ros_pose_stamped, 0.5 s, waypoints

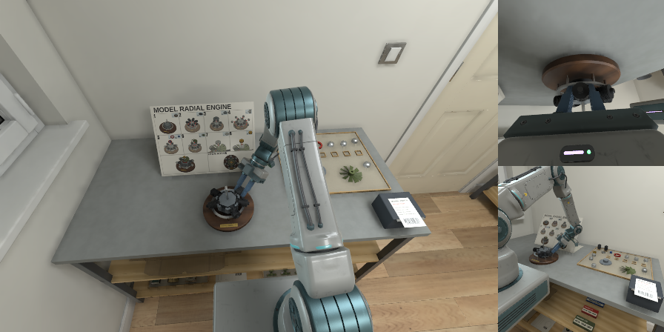R 513 132 59, -44 55 -71, -79 -62 0, 28. Base. Head -5 48. Camera 2 143 768, 67 -6 -74, -9 -100 0
pose: {position: {x: 0.5128, y: 0.1322, z: 0.0589}, orientation: {x: -0.831, y: 0.404, z: 0.344, w: 0.165}}
gripper: {position: 0.0283}
base: {forward: 0.0000, left: 0.0000, turn_left: 0.000}
head: {pan: -0.086, tilt: 0.837}

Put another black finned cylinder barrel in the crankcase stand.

pose: {position: {x: 0.5130, y: 0.1324, z: 0.0576}, orientation: {x: -0.831, y: 0.404, z: 0.344, w: 0.165}}
gripper: {position: 0.0433}
